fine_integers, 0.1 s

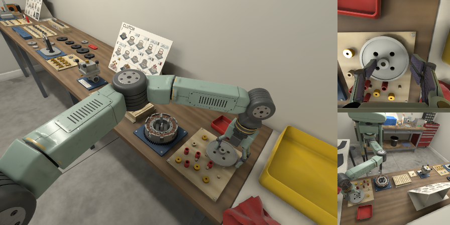R 818 -140 37, 0 3 -100, 13 -99 -3, 83. Base. Camera 378 -246 547, 52 54 -66, 76 -64 8
81773,-14048,3650,-31062,-2059,17,8266,0,0,0

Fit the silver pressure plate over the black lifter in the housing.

81775,-14078,3549,-30999,-2046,-62,6463,4,3,0
